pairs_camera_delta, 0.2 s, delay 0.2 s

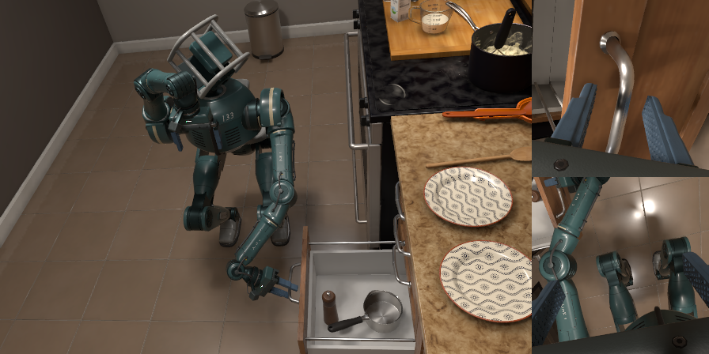R -193 -93 1417, 15 72 68, -98 4 17, 110. L 85 392 1659, 90 39 18, -40 63 66, 44. Camera 1830, -15 -72 -68

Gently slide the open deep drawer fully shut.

R: position x=+0 y=+0 z=+0 | L: position x=+0 y=+0 z=+0 rotation rx=+0.0 ry=+0.0 rz=+0.1 grip=-40
